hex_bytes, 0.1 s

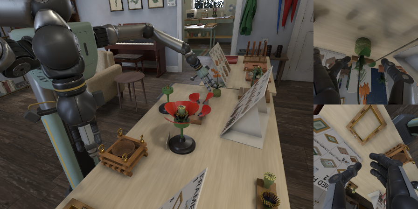R -182 286 339, 1 100 0, -48 1 88, 21, tips 0 -20 145, 23 18 147, 0 19 147, -23 18 147. L 355 515 1213, 61 79 -7, 11 0 99, 76, tips 0 48 145, 23 -103 129, 0 -45 147, -23 -99 132. Base. Camera 607, -3 48 88, 100 7 0

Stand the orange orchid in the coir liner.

800800800800800800D6E8008008008008008008008008008008008007EF7D18A77FD7F580164F800800800800800800800800800800800800800800800
